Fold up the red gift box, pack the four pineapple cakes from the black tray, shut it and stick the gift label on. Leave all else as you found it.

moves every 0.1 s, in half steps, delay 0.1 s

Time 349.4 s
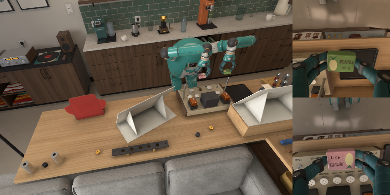C543 R599707528500600500599500514053t500464645i512535647m488535647e527663547 L652707540502599486600499507054t500535645i512465647m488465646e710669589

B496464502
B496464502
B496462502
B495462502
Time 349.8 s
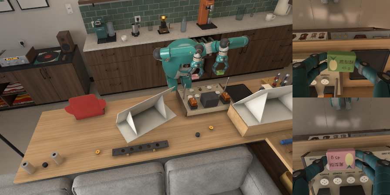C543 R582707526500600500599500515053t500464645i512535647m488535647e508663544 L636707538502599486600499508054t500535645i512465647m488465646e691669588

B495461502
B495461502
B496461503
B496461503
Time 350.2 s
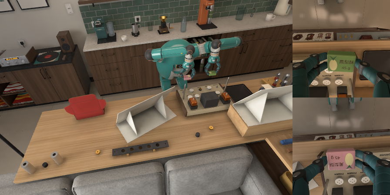C543 R566707525500600500599500516053t500464645i512535647m488535647e492663542 L619707537503599486600499508054t500535645i512465647m488465646e674669587

B495460502
B495459502
B495459502
B495459502
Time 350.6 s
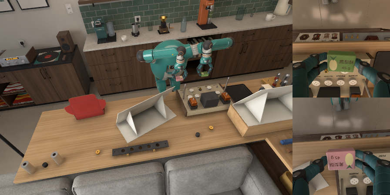C543 R550707523500600500599500516053t500464645i512535647m488535647e475663540 L603707536503599486600499509054t500535645i512465647m488465646e657669586

B495459502
B496459503
B495458503
B495458502
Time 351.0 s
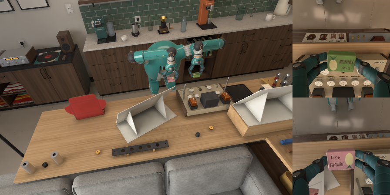C543 R533707521500600500599500517053t500464645i512535647m488535647e458663537 L586707534503599486599499510054t500535645i512465647m488465646e640669585

B495458502
B495458502
B495458503
B495458503
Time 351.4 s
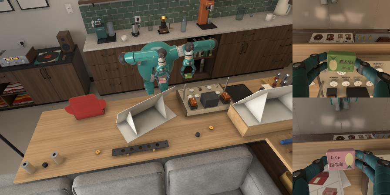C543 R517707519500600500598500518053t500464645i512535647m488535647e445663535 L570707532503599486599499510054t500535645i512465647m488465646e626669584

B495458502
B495458502
B495458502
B495459502
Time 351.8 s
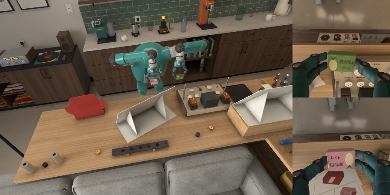C543 R498707516500600500598500519053t500464645i512535647m488535647e423663531 L551707530503599486599499511054t500535645i512465647m488465646e604669582

B495459502
B496459503
B496459503
B495459502
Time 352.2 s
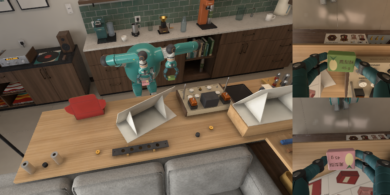C543 R483707514500600500598500519053t500464645i512535647m488535647e411663529 L536707529503599486599499512054t500535645i512465647m488465646e591669580

B495460502
B495460502
B495461502
B495461502
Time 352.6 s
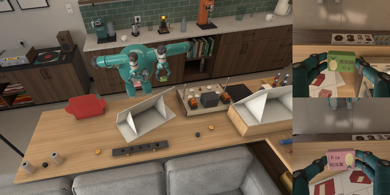C543 R464707512500600500598500520053t500464645i512535647m488535647e390663526 L517707526503599486599499513054t500535645i512465647m488465646e570669578

B496461502
B496462502
B496462502
B496463503
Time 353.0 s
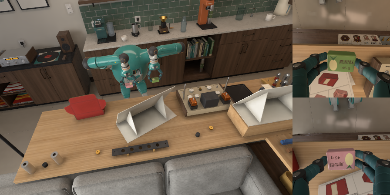C543 R450707509500600500598500520053t500464645i512535647m488535647e378663523 L503707524503599486599499513054t500535645i512465647m488465646e558669577

B496463503
B495464502
B495465501
B496466502
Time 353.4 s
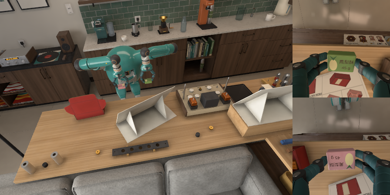C543 R434707507500600500598500521053t500464645i512535647m488535647e359663520 L486707522503599486599499514054t500535645i512465647m488465646e538669575

B496466502
B496467502
B496467502
B497468502
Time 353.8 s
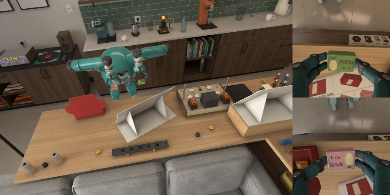C543 R422707505500600500598500522053t500464645i512535647m488535647e349663518 L474707520503599486599499514054t500535645i512465647m488465646e528669574

B497469502
B496471501
B496471501
B497472502
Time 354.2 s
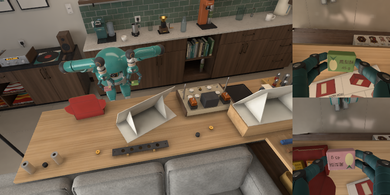C543 R407707502500600500598500522053t500464645i512535647m488535647e333663515 L460707518503599486599499515054t500535645i512465647m488465646e512669571

B497473502
B497474501
B497474501
B497475502
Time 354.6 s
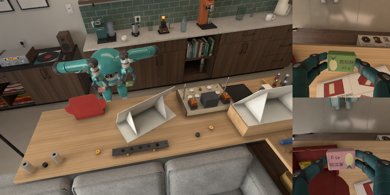C543 R396707500500600500597500523053t500464645i512535647m488535647e322663512 L449707516503599486599499515054t500535645i512465647m488465646e500669570

B497476502
B497478501
B498479501
B498480501
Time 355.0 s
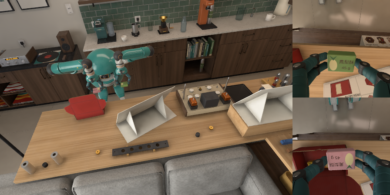C543 R388707499500600500597500523053t500464645i512535647m488535647e315663511 L440707515504599486599499516054t500535645i512465647m488465646e493669569

B498481501
B498482501
B498483501
B498484501
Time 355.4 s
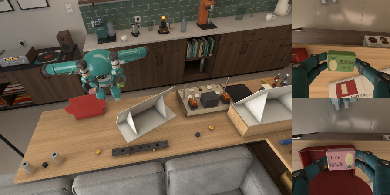C543 R379707497500600500597500523053t500464645i512535647m488535647e305663509 L431707513504599486599499516054t500535645i512465647m488465646e483669568

B498485501
B498486501
B498487500
B499489500
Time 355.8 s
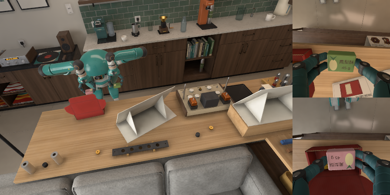C543 R373707496500600500597500524053t500464645i512535647m488535647e299663508 L425707512504599486599499516054t500535645i512465647m488465646e477669567

B499490501
B499491501
B499492500
B499494500
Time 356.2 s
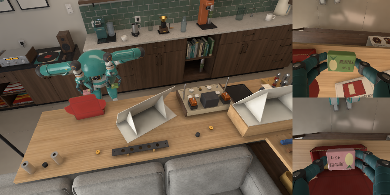C543 R369707495500600500597500524053t500464645i512535647m488535647e296663507 L421707512504599486599499517054t500535645i512465647m488465646e473669566

B499495500
B500496501
B500497500
hold
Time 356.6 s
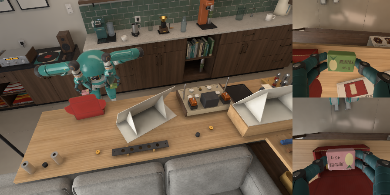C543 R367707495500600500597500524053t500464645i512535647m488535647e294663506 L419707511504599486599499517054t500535645i512465647m488465646e472669566

hold
hold
hold
hold
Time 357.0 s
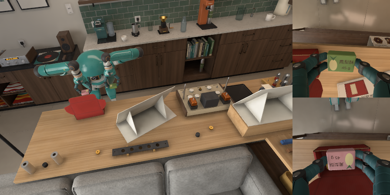C543 R367707495500600500597500524053t500464645i512535647m488535647e294663506 L419707511504599486599499517054t500535645i512465647m488465646e472669566

R489528470
R479560442
R480578433
R489572445
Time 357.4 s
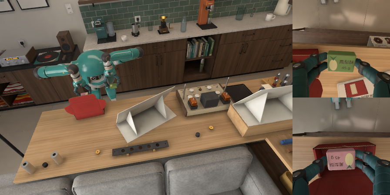C543 R365713489500600500597500524053t500464645i512535647m488535647e292667504 L419707511504599486599499517054t500535645i512465647m488465646e472669566

R497546467
R500516489e500500500
Re499490504
hold
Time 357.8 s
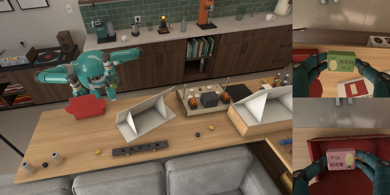C543 R364723481500600500597500524053t500464645i512535647m488535647e292671502 L419707511504599486599499517054t500535645i512465647m488465646e472669566

hold
R498520501
R499540503
R499550503
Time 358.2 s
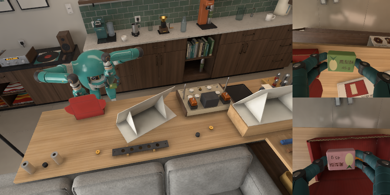C543 R364725481500600500597500524053t500464645i512535647m488535647e291672502 L419707511504599486599499517054t500535645i512465647m488465646e472669566

R498548501
R500546500
R500542500
R500532500
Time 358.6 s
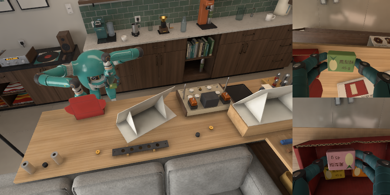C543 R364735481500600500597500524053t500464645i512535647m488535647e290676500 L419707511504599486599499517054t500535645i512465647m488465646e472669566

R500522500
R500510500
hold
hold
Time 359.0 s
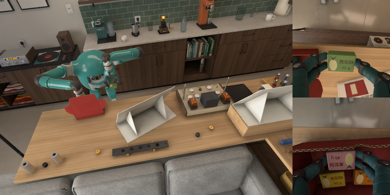C543 R364740481500600500597500524053t500464645i512535647m488535647e290679499 L419707511504599486599499517054t500535645i512465647m488465646e472669566

hold
Rt500505500i500496500m500496500
Rt500501500i500499500m500499500
Rt500498500i500502500m500502500
Rt500497500i500503500m500503500
Rt500496500i500504500m500504500
hold
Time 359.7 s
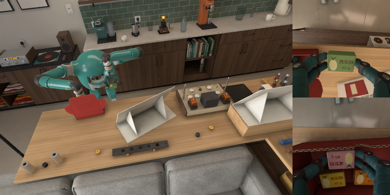C543 R363740481500600500597500524059t500461646i512538647m488538647e290679499 L419707511504599486599499517054t500535645i512465647m488465646e472669566

hold
hold
R500496500497500510500
R500490500493500528500
R498486501491500539500e572470504
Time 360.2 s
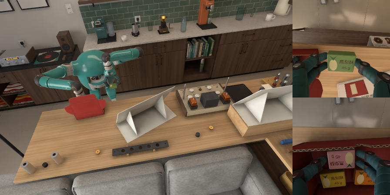C543 R363740481495600499597505524063t500459646i512540647m488540647e295677499 L419707511504599486599499517054t500535645i512465647m488465646e472669566

R494486500491500541500
R487486498491500539500
R480490497492500537500
R482482498495500521500
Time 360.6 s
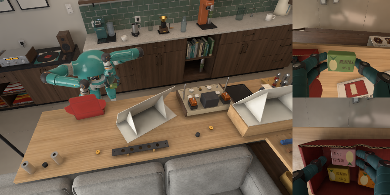C543 R361737481469595492592532523063t500459646i512540647m488540647e305673500 L419707511504599486599499517054t500535645i512465647m488465646e472669566

R491466499497500499500
R499446504498498475500
R505432509493494456500
R485430512493484451500e389476522
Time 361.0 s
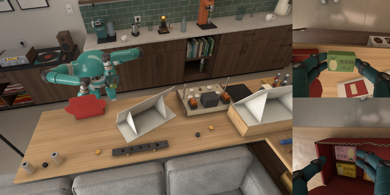C543 R359730481468594489592534522063t500459646i512540647m488540647e304670502 L419707511504599486599499517054t500535645i512465647m488465646e472669566

R447436512496472459500e365488531
R415448511499460468500e355504541
R395460508503454478500
R388468508503452484500 L476506485
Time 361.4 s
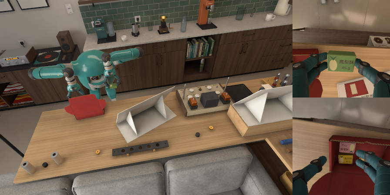C543 R347716483503599485590504544063t500459646i512540647m488540647e269669511 L419707511504599486599499517054t500535645i512465647m488465646e472669566

R388468508502452487500 L433514462
R413476505502462489500 L402522444
R456490503 L389522438
L391522437
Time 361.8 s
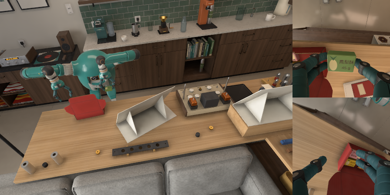C543 R328710484517598489574495567063t500459646i512540647m488540647e253674519 L407710504504599487599499517054t500535645i512465647m488465646e463669556

L393522438
R502500499500500500500 L404532439498498501500
L422548436
L451548452
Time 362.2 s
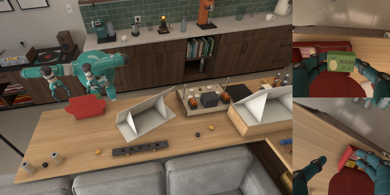C543 R327710484517598490572495569063t500459646i512540647m488540647e252675520 L382716489504599487598498518054t500535645i512465647m488465646e437672539

L481526475
hold
hold
hold
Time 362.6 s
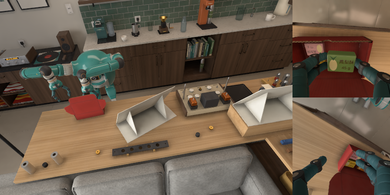C543 R327710484517598490572495569063t500459646i512540647m488540647e252675520 L378721484504599487598499518054t500535645i512465647m488465646e434674537

L497520499500502500500
L497542499e505514496
L497550499e505514496
L500548500e507518495
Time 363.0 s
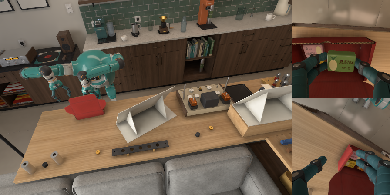C543 R327710484517598490572495569063t500459646i512540647m488540647e252675520 L377726484503599487599499517054t500535645i512465647m488465646e434676537

L498546501
L500542500
L500532500
L501522502
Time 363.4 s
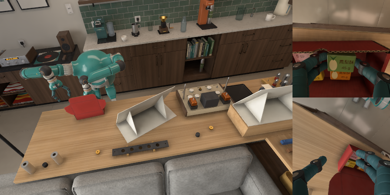C543 R327710484517598490572495569063t500459646i512540647m488540647e252675520 L377735484504599487599499517054t500535645i512465647m488465646e435680536

hold
L500502500
hold
L500500500500502500500
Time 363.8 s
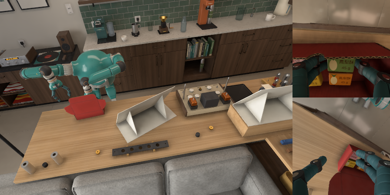C543 R327710484517598490572495569063t500459646i512540647m488540647e252675520 L377738484503599487599499517054t500535645i512465647m488465646e436681536

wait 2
Lt500493499i500505499m500506499
Lt500498500i500502500m500502500
Lt500501500i500499500m500499500
Lt500502500i500498500m500498500
Lt500503500i500496500m500496500
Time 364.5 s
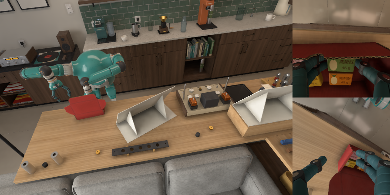C543 R327710484517598490572495569063t500459646i512540647m488540647e252675520 L377738484503599487599499516057t500537645i512464647m488463646e436681536

Lt500503500i500496500m500496500
Lt500503500i500497500m500498500
Lm500499500
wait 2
L500498500
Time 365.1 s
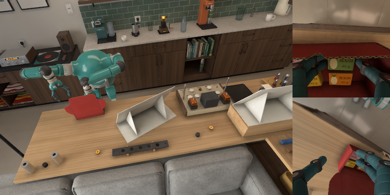C543 R327710484517598490572495569063t500459646i512540647m488540647e252675520 L377738484503599487599499516063t500541645i512460647m488460646e436681536

L500484500
L500464500
L500446500
L499434498
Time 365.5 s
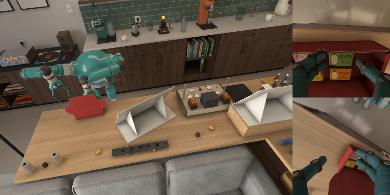C543 R327710484517598490572495569063t500459646i512540647m488540647e252675520 L377733484503599487599499516063t500541645i512460647m488460646e436680536

L499426498
L500428500
L500456500
L500484500
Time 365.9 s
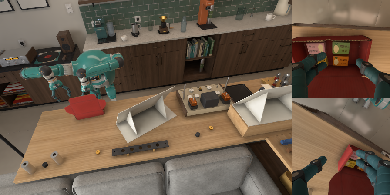C543 R327710484517598490572495569063t500459646i512540647m488540647e252675520 L377718484503599487599499516063t500541645i512460647m488460646e433673538

hold
hold
R518480466498484494500t500504500i500496500m500496500 L533468503494520506500t500496500i500504500m500504500
R537462432494470489500t500512500i500488500m500488500e541488471 L565436504489540510500t500488500i500512500m500512500
R549456417493466486500t500512500i500488500m500488500e551486465 L583424507488548513500t500488500i500512500m500512500
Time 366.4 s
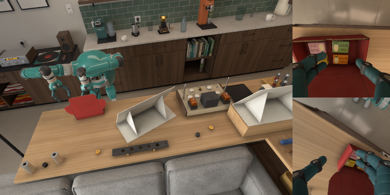C543 R329708482519598490569494572062t500460646i512539647m488539647e253675519 L379715484501599485599501510063t500540645i512461647m488461646e436672539

R547456417493466486500t500512500i500488500m500488500e557490463 L580426504489550512500t500488500i500512500m500512500
R545458416493466486500t500503499i500497499m500498499e563494463 L575432490489554512500t500497499i500503499m500503499
R542462421493468486500t500507499i500495499m500495499e568496463 L568440471487558511500t500489497i500509498m500508498
R528476452495480491500t500501500i500499500m500499500e543498478 L553460439486564509500t500498500i500501500m500501500
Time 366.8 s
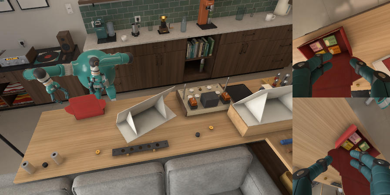C543 R341697462533594494545490589037t500473645i512527647m488527646e270672509 L398698484482596478594510467037t500527645i512473646m488474646e454671549

R509492484t500504500i500496500m500496500e514500493 L534480418486562507500t500490498i500507499m500507499
Rt500501500i500498500e500498500 L515496442491538503500t500502501i500500501m500501501
Rt500502500m500498500 L503500480496514501500t500496499i500504499m500504499
R501498502t500506499i500496499m500496499 L499500498t500504502i500499501m500499501
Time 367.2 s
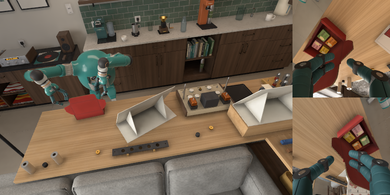C543 R343696458536593495539490592031t500476645i512524646m488524646e272672508 L404693471470593479577510437025t500520644i512478646m488478646e449673544

Rt500500501i500499500m500499500
Rt500498500 Lm500498501
hold
hold
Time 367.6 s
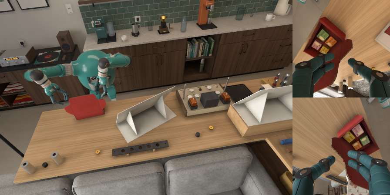C543 R343695458536593494539491591028t500477645i512522646m488522646e272672508 L404693471470593479576510436029t500524646i512477647m488478646e449673544

R516516497500498500500 L490518491
R531536491 L478538480500498500500
R530548489502504499500 L480550480502494499500
R519544493504510499500 L487546488503490501500
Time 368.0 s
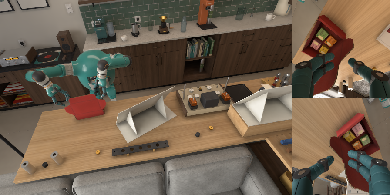C543 R347699457536593495538490592029t500476645i512522646m488522646e273673507 L402697469470593479576510436030t500524646i512477647m488477646e448675543

R508536499506520498500 L493536498504478505500
R503526503509530497500 L497526503507468508500
R500516506513538495500e482498510 L500514506508460510500
R496508508513544495500 L499508509510456509500
